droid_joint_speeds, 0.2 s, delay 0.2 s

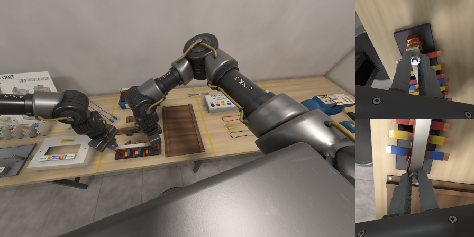R joints 95 -3 -111 105 -68 -1 97, 411 2 90, 0 0 -100, 99 17 0, 12. L joints 102 25 -125 116 -58 -3 -133, 451 198 91, 0 -1 -100, 77 -64 0, 12. Torso joints 808. Base. Camera 121 -24 645, 57 -19 -80, -32 -95 0

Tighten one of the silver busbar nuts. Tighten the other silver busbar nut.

[-0.05, 0.02, 0.07, -0.02, -0.08, -0.02, 0.57, 1.00, 0.00, 0.00, 0.00, 0.00, 0.00, 0.00, 0.00, 1.00, 0.000, 0.000, 0.000, 0.00]
